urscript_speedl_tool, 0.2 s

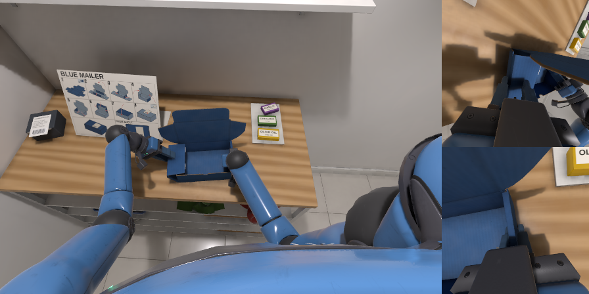R 48 837 449, -4 86 50, 100 0 7, 13. L -214 780 431, 59 80 9, 80 -59 4, 32. Base. Camera 861, 0 85 52, 100 0 0

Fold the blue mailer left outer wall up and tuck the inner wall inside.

speedl(in_tool([0.000, 0.000, 0.000, 0.00, 0.00, 0.00]), a=5) # right
rq_move(232) # right
speedl(in_tool([-0.002, 0.103, 0.053, 0.34, 0.17, 0.07]), a=5) # left
rq_move(169) # left
set_base([0.000, 0.000, 0.00])
